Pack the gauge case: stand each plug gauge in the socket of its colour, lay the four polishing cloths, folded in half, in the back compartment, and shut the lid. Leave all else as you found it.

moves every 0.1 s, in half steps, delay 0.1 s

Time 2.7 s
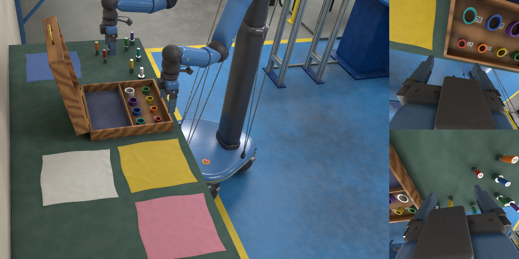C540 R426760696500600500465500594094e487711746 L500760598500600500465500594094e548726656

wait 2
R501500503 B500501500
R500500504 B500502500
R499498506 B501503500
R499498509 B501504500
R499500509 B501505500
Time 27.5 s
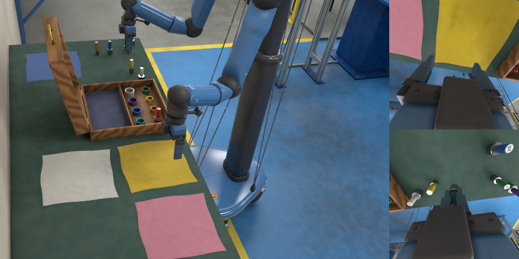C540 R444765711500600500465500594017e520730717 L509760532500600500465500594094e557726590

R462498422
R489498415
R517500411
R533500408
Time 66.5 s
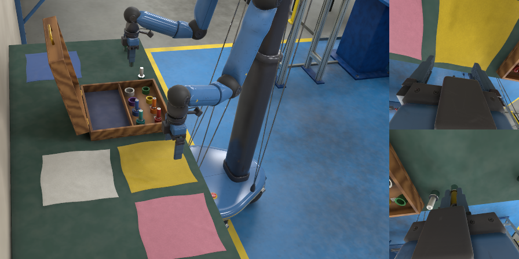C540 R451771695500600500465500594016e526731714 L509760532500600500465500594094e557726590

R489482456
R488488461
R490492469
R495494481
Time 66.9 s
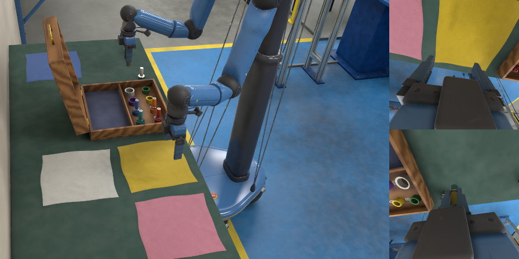C540 R448766686500600500465500594016e520730711 L509760532500600500465500594094e557726590

hold
hold
hold
hold
R507498481
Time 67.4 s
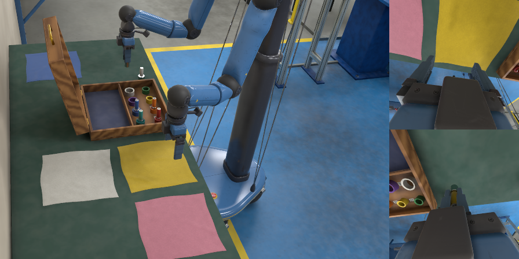C540 R447765683500600500465500594016e519729710 L509760532500600500465500594094e557726590

R512498460
R518498446
R523498437
R531500435
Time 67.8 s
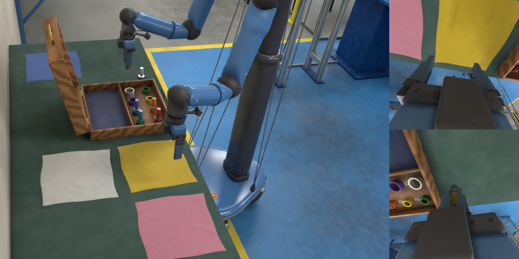C540 R449765676500600500465500594016e519729708 L509760532500600500465500594094e557726590

R541500434
R550500434
R554498435
R557498434
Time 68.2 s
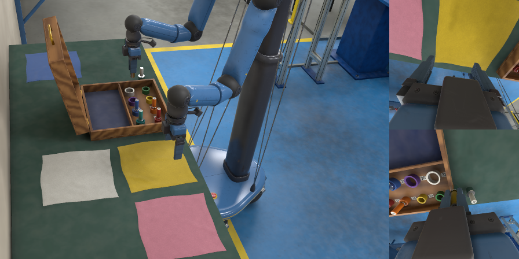C540 R458766661500600500465500594016e521729704 L509760532500600500465500594094e557726590

R557500434
R554500435
R552500438
R547504444
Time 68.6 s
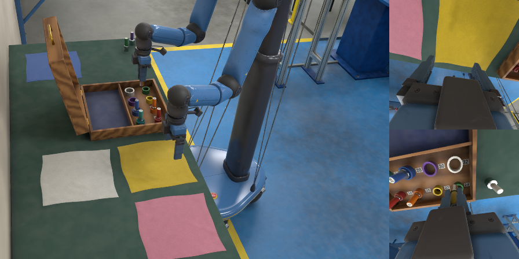C540 R470766646500600500465500594016e524729701 L509760532500600500465500594094e557726590

R540510452
R528524468
R513534486
R504524498
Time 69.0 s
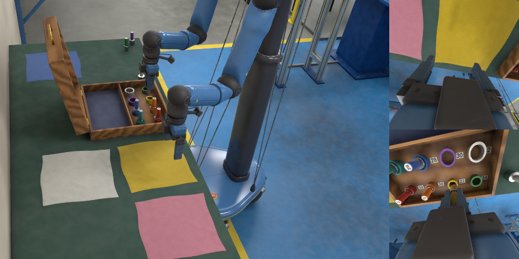C540 R479769635500600500465500594016e526729697 L509760532500600500465500594094e557726590

hold
hold
hold
R502504501
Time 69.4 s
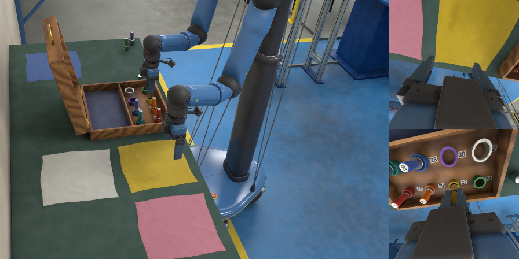C540 R479772635500600500465500594016e526729698 L509760532500600500465500594094e557726590

R501510498
R501514498
R500516500
R501518503
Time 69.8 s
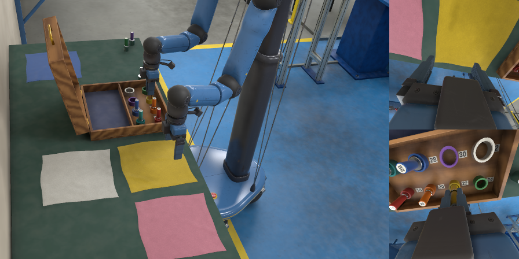C540 R479775635500600500465500594016e526729698 L509760532500600500465500594094e557726590

R500516500
R500514500
R500512500
hold
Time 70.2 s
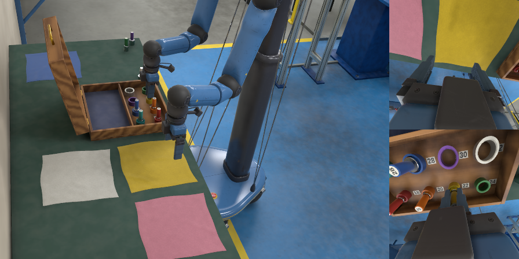C540 R479778635500600500465500594016e527729699 L509760532500600500465500594094e557726590

hold
hold
R500500500500500500524
hold
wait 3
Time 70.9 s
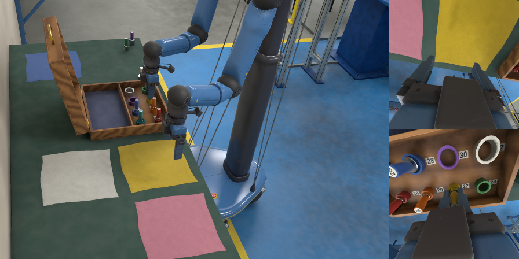C540 R479779635500600500465500594029e527729699 L509760532500600500465500594094e557726590

hold
hold
hold
R502478501
R502456501
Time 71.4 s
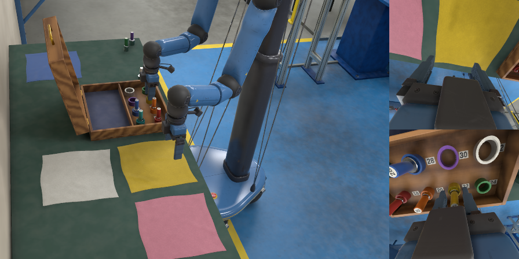C540 R479778635500600500465500594040e527729699 L509760532500600500465500594094e557726590

R500444500
R497442505
R488456528
R480476553
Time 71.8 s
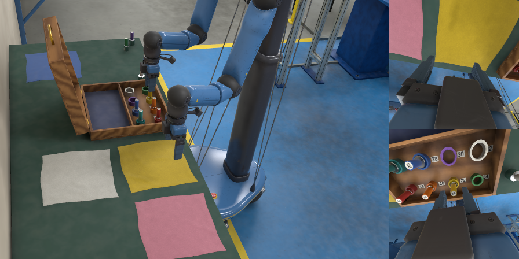C540 R479766636500600499465501594040e526729697 L509760532500600500465500594094e557726590

R475492571
R471498578
R468500583
R467502588
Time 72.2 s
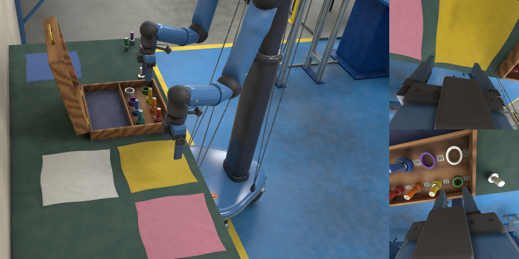C540 R473765652500600499465501594040e527730704 L509760532500600500465500594094e557726590

R466502589
R465502591
R464502593
R463500594502500501503
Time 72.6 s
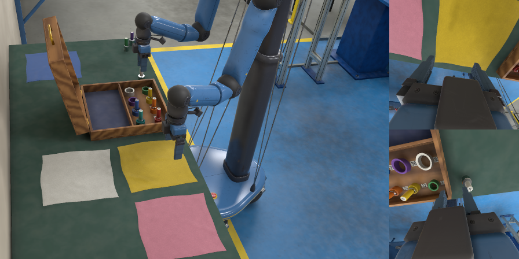C540 R466765672501600499465501594040e530732711 L509760532500600500465500594094e557725590

R462500596
R462502596
R462502596
R463500594
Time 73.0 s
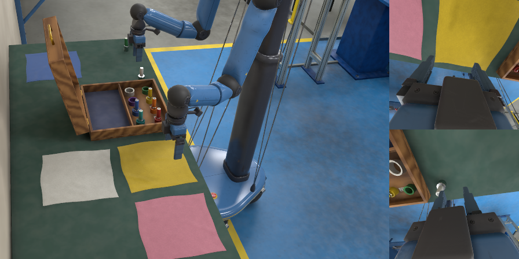C540 R458765693501600499465501594043e531732715 L509760532500600500465500594094e557726590

R463500594
R463502592
R464500590
R465500588
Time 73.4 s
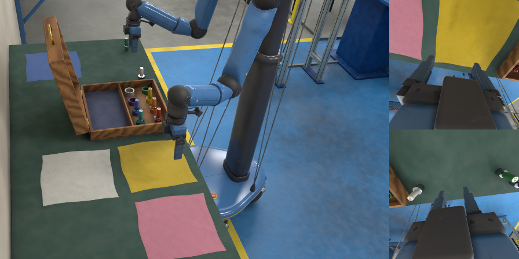C540 R450766714500600499465501594043e527731717 L509760532500600500465500594094e557726590

R467500585
R468500579
R470500575
R472500572
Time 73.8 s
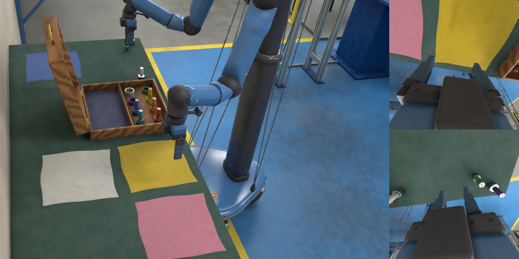C540 R443766732500600499465501594043e520730721 L509760532500600500465500594094e557726590

R475502566
R478504557
R485518538
R492534521
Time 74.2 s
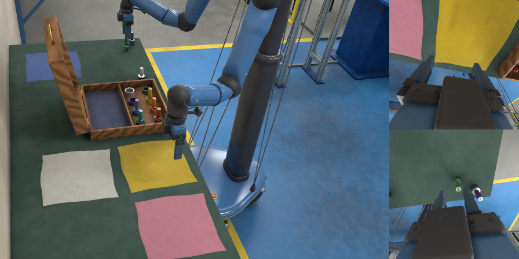C540 R438767746500600499465501594043e513728726 L509760532500600500465500594094e557726590

R498542508
R500544500
R501540498
R500534500
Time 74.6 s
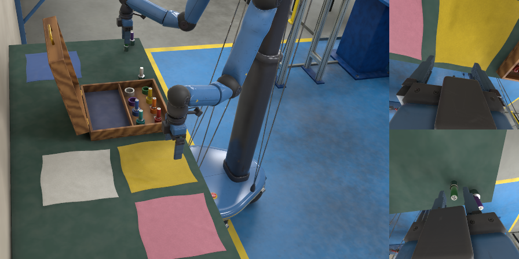C540 R438776748500600500465500594043e514728726 L509760532500600500465500594094e557726590

R500526500
R500518500
R500510500
hold
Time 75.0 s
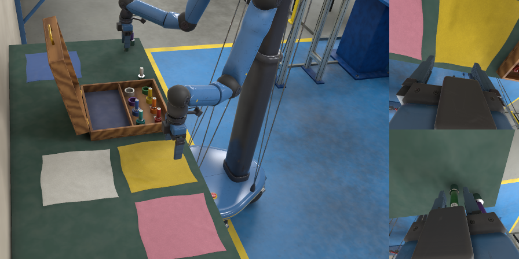C540 R438782748500600500465500594043e514728726 L509760532500600500465500594094e557726590

hold
R502498501500500500460
R502498501500500500460
R500500500500500500460
hold
R500500500500500500466
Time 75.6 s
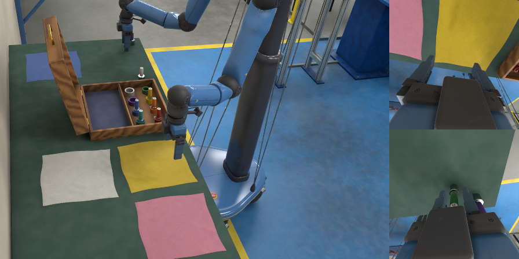C540 R438782748500600500465500594034e514728726 L509760532500600500465500594094e557726590

hold
hold
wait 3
R500480500
R500460500
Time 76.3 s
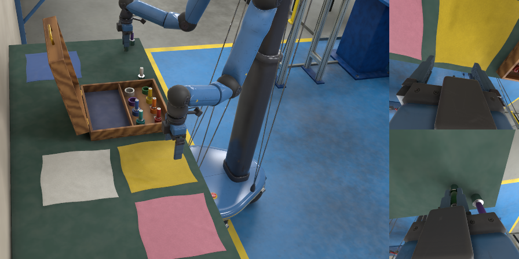C540 R438782748500600500465500594016e514728726 L509760532500600500465500594094e557726590

R500448500
R502444497
R504446481
R506454462
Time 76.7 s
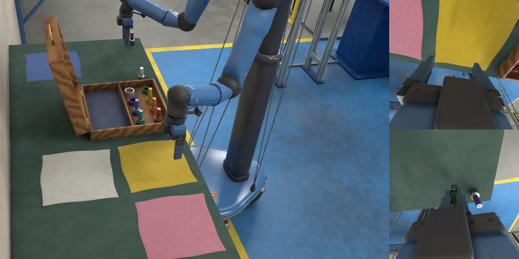C540 R438772748500600500465500594016e513728726 L509760532500600500465500594094e557726590

R511474442
R515492430
R518498422
R515498419
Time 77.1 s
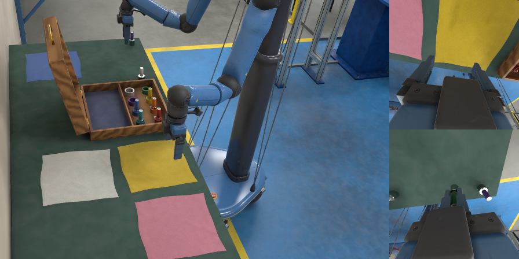C540 R440766736500600500465500594016e516729723 L509760532500600500465500594094e557726590

R516500417
R517500415
R519498412
R517498411
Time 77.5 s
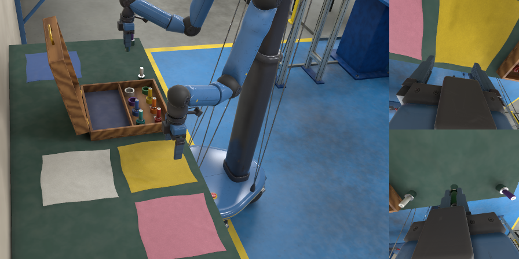C540 R443766717500600500465500594016e520730718 L509760532500600500465500594094e557726590

R517498411
R517498411
R517500411
R517500411
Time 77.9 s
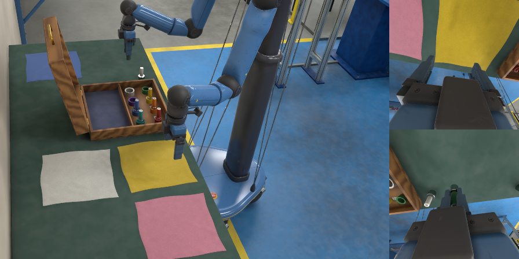C540 R447765697500600500465500594016e521730714 L509760532500600500465500594094e557726590

R517498411
R520498414
R532498421
R543500430
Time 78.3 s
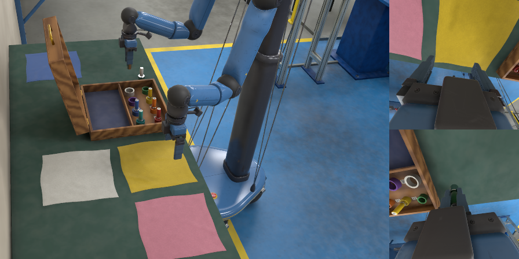C540 R451765677500600500465500594016e521730709 L509760532500600500465500594094e557726590

R551500440
R556500447
R556500452
R551500456
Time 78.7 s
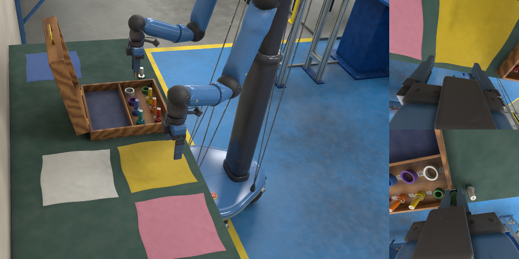C540 R461766663500600500465500594016e525730706 L509760532500600500465500594094e557726590

R545504459
R537512464
R525524477
R512532491
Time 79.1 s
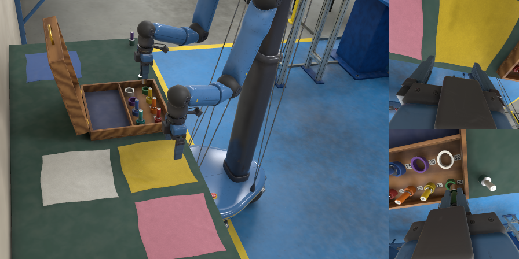C540 R471767654500600500465500594016e528731706 L509760532500600500465500594094e557726590

R504522498
hold
hold
hold
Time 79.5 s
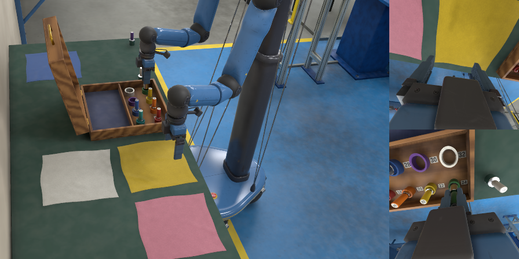C540 R473772653500600500465500594016e529731706 L509760532500600500465500594094e557726590

hold
R500504500
R500510500
R500516500
R500518500
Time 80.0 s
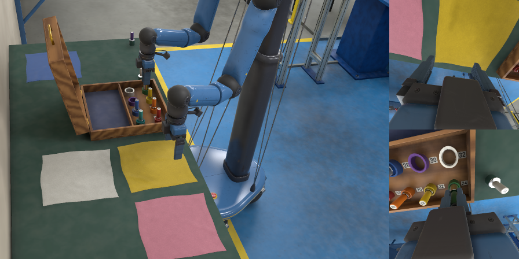C540 R473774652500600500465500594016e529731707 L509760532500600500465500594094e557726590

R502516501
R502516501
R500516500
R500512500
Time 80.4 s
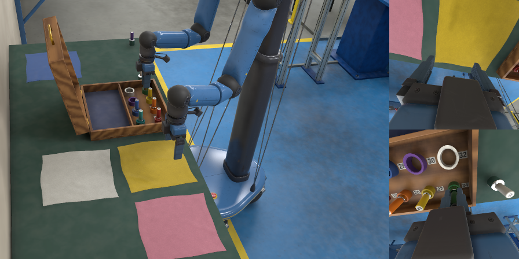C540 R473778653500600500465500594016e530731707 L509760532500600500465500594094e557726590

hold
R500500500
hold
hold
R500500500500500500524
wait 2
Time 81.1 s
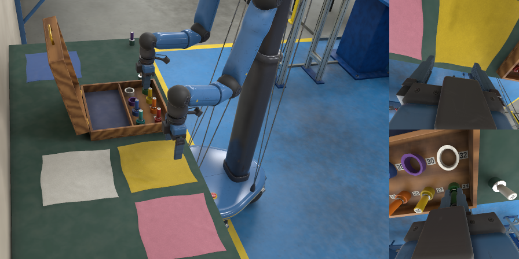C540 R473779652500600500465500594016e530731707 L509760532500600500465500594094e557726590

hold
hold
hold
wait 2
R500478500
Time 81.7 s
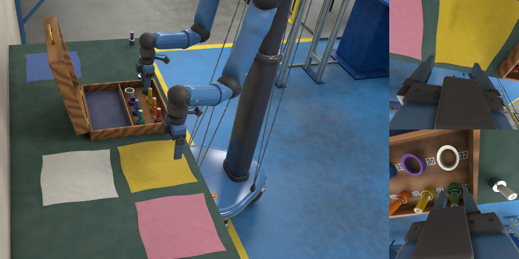C540 R473779652500600500465500594040e530731707 L509760532500600500465500594094e557726590

R500454500
R499440502
R499440509
R491458534
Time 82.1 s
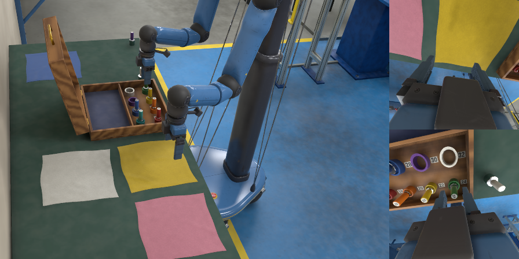C540 R473769653500600500465500594040e529731706 L509760532500600500465500594094e557726590

R482480563
R478496582500500500500
R476502588
R474502592
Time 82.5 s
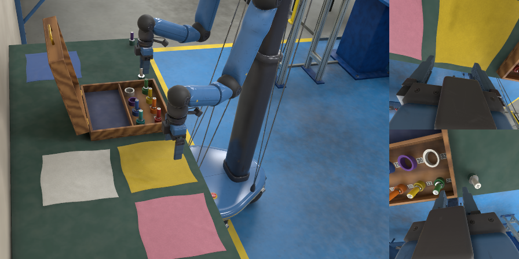C540 R469765667500600499465501594040e531731710 L509760532500600500465500594094e557726590

R473502593
R473502598
R471502601502500501503
R470500603
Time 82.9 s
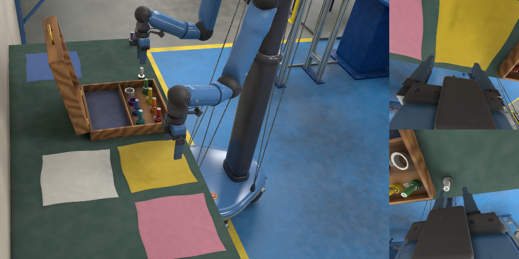C540 R463765688500600499465501594040e534732715 L509760532500600500465500594094e557726590

R470500603
R471500606
R471500606
R470500603
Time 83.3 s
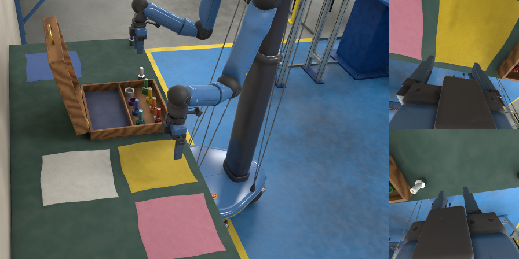C540 R458765711500600499465501594043e533732717 L509760532500600500465500594094e557726590

R471500601
R471502601
R471502597
R472500595
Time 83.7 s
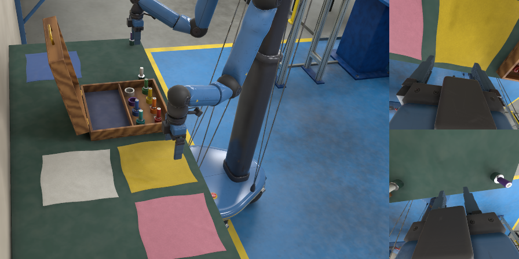C540 R452766734500600499465501594043e528731720 L509760532500600500465500594094e557726590

R474500592
R476500585
R477500579
R478500573
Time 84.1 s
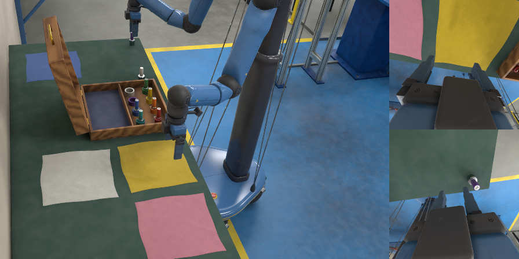C540 R446766753500600499465501594043e520729726 L509760532500600500465500594094e557726590

R482504563
R486520543
R493536524
R497542510
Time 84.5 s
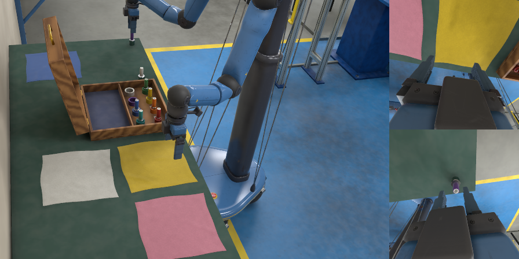C540 R443769765500600499465501594043e514727731 L509760532500600500465500594094e557726590

R501542503
R501540498
R501534498
R500526500500500500500
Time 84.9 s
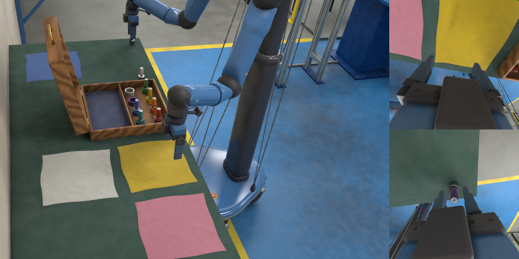C540 R443778766500600500465500594043e515727731 L509760532500600500465500594094e557726590

R500518500
R500508500
hold
hold
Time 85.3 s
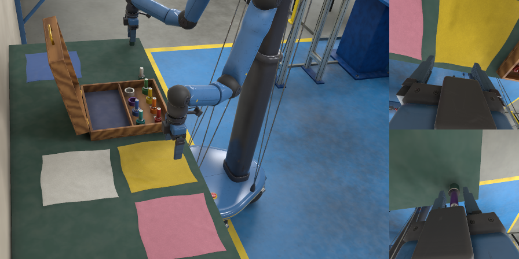C540 R443782766500600500465500594043e515728731 L509760532500600500465500594094e557726590

R500500500500500500460
R500500500500500500460
R500500500500500500460
hold
R500498500500500500460
R500498500
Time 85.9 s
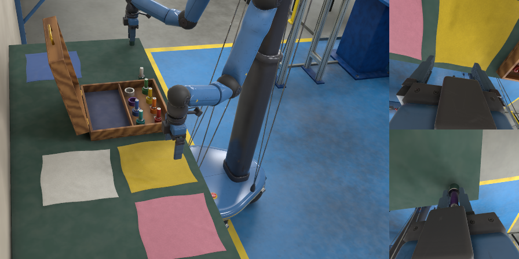C540 R443782766500600500465500594018e515728731 L509760532500600500465500594094e557726590

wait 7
R500496500
hold
hold
hold
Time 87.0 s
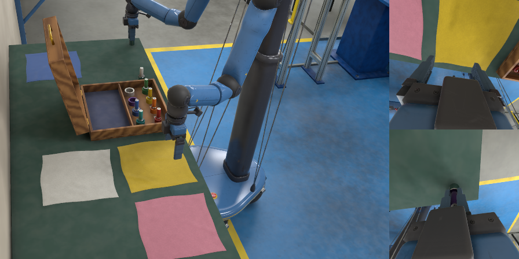C540 R443782766500600500465500594016e515728731 L509760532500600500465500594094e557726590

R502480501
R502462501
R500450500
R500446496
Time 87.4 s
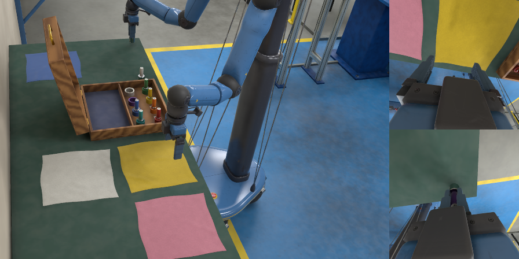C540 R443776766500600500465500594016e515727731 L509760532500600500465500594094e557726590

R502446485
R503454471
R503472451
R506488434
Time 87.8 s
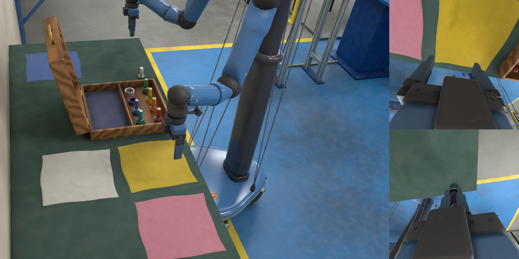C540 R443766761500600500465500594016e514727731 L509760532500600500465500594094e557726590

R506496427
R506498422
R507500421
R508500419
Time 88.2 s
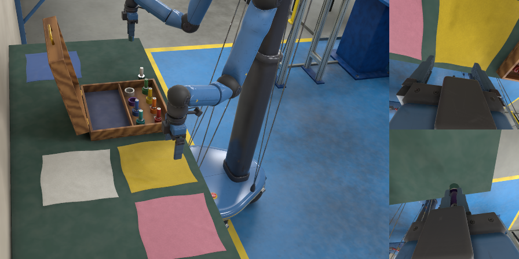C540 R444765745500600500465500594016e518729725 L509760532500600500465500594094e557726590

R507498416
R507498413
R506498411
R507498409
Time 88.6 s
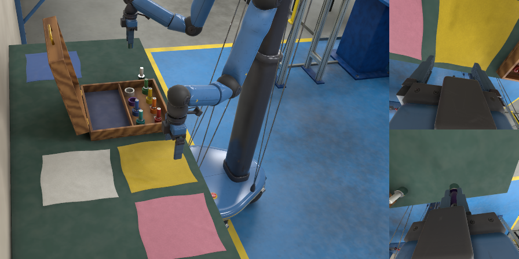C540 R445765726500600500465500594016e521730720 L509760532500600500465500594094e557726590

R509500410
R507500409
R507498409
R507496409
